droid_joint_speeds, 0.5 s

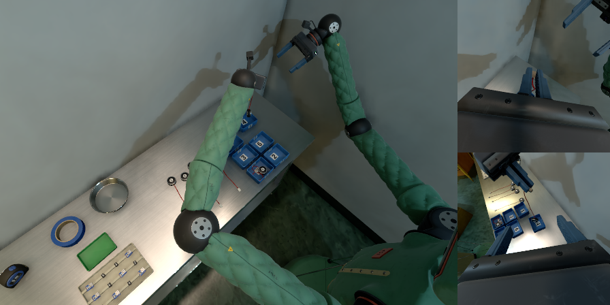R joints 70 28 -16 80 -90 103 -35, 911 -264 325, 18 79 -59, 98 -22 0, 90. L joints 111 24 -97 83 -69 39 -4, 940 -118 300, 40 -71 -58, -87 -50 0, 9. Torso joints 461. Camera 414 497 1041, 36 -36 -86, -62 -78 6

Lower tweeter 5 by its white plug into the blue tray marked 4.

[0.00, 0.00, 0.00, 0.00, 0.00, 0.00, 0.00, 0.18, -0.14, -0.02, 0.19, -0.11, 0.20, 0.19, -0.44, 1.00, 0.000]
